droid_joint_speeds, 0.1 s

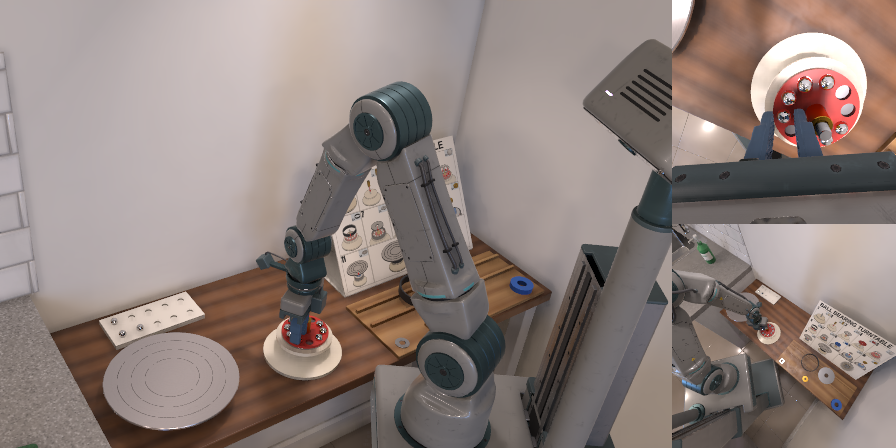R joints 33 24 -11 135 12 21 -35, 317 -240 83, 0 -1 -100, -33 -94 1, 21. Torso joints 537. Base. Camera 326 865 1060, -4 -84 -54, -99 -2 10

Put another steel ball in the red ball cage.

[-0.21, -0.28, -0.16, -0.16, -0.18, 0.45, 0.23, 0.81, 0.000, 0.000, 0.000, 0.00]
